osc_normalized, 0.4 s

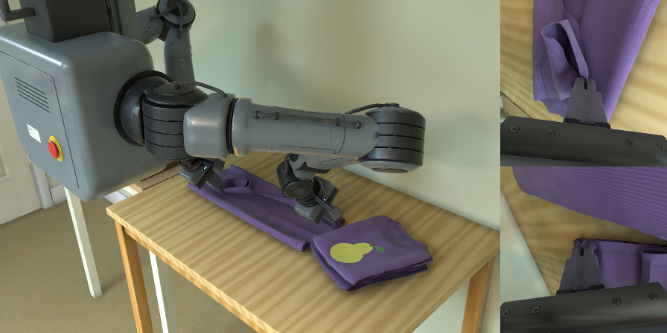R 466 -220 26, 62 0 -78, -78 0 -62, 4. L 366 91 31, 56 0 -83, -83 0 -56, 2. Base. Camera -406 -935 777, 57 67 -47, 74 -67 -5

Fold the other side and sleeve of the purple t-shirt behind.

[-0.007, 0.002, 0.001, -0.001, 0.007, 0.002, 1.00, -0.027, 0.001, 0.006, -0.002, 0.045, 0.000, 0.88, 0.000, 0.000, 0.000]
